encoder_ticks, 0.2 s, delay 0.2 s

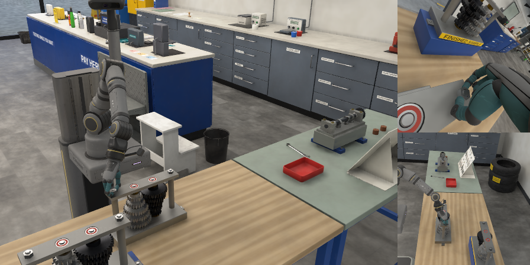R joints -34 21 -48 110 -20 32 63, 499 -135 1002, 0 2 -100, 54 -84 -2, 7, tips 15 25 90, 15 52 92, 6 38 53. Torso joints 573. Base. Camera 1565 -545 1733, -74 53 -41, 59 81 0
1665,2281,1499,3296,1826,2415,2763,7,15,25,90,15,52,92,6,38,53,573,0,0,2048

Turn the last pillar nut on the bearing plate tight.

1692,2543,1457,2998,2004,2865,3175,0,15,29,88,16,44,89,6,38,53,573,0,0,2048
